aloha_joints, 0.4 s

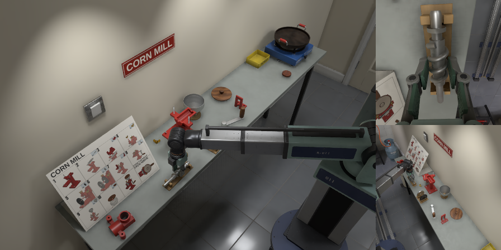R joints 59 82 137 137 0 -82 121, 426 -622 43, 0 0 -100, 0 100 0, 30. Torso joints 701. Base. Camera 1043 -34 1275, -51 -44 -74, -65 76 0
[1.027, 1.433, 0.137, 0.137, -0.001, -1.434, 2.119, 0.31, 0.701, 0.000, 0.000, 0.000]

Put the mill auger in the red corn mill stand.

[1.046, 1.496, 0.138, 0.138, 0.000, -1.496, 2.100, 0.00, 0.702, 0.000, 0.000, 0.000]
